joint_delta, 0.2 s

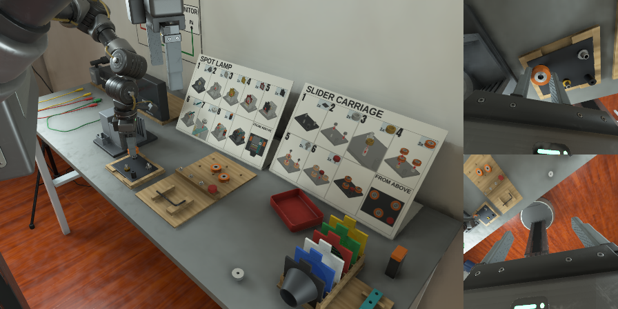R joints 126 24 -83 130 -84 39 -159, 360 -140 476, 0 0 -100, 0 -100 0, 110. L joints 68 55 -111 122 -62 -30 139, 329 341 48, 0 0 -100, -22 -97 0, 34. Torso joints 855. Base. Camera 237 -699 680, 33 77 -55, 92 -40 0

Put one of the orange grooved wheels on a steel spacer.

L492497500493507496494492 B500500500
